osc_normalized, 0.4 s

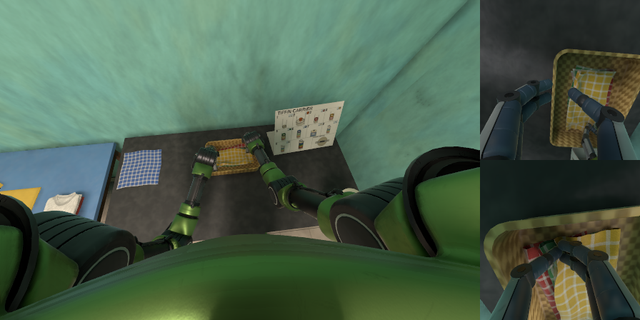R 611 -117 30, -1 0 -100, -100 1 1, 0, tips 0 -5 146, 12 5 147, -12 5 148. L 474 99 142, 0 0 -100, 100 -1 0, 24, tips 0 21 145, 12 -20 146, -12 -20 146. Base. Camera 95 -6 962, 43 -5 -90, -11 -99 0

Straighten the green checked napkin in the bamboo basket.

[-0.002, -0.005, 0.017, 0.000, 0.000, 0.000, 1.00, 0.000, 0.000, 0.000, 0.000, 0.000, 0.000, 0.000, 0.000, 0.000, 0.000, 0.000, 0.000, 0.000, 0.000, 0.000, 0.62, 0.000, 0.000, 0.000, 0.000, 0.000, 0.000, 0.000, 0.000, 0.000, 0.000, 0.000, 0.000]
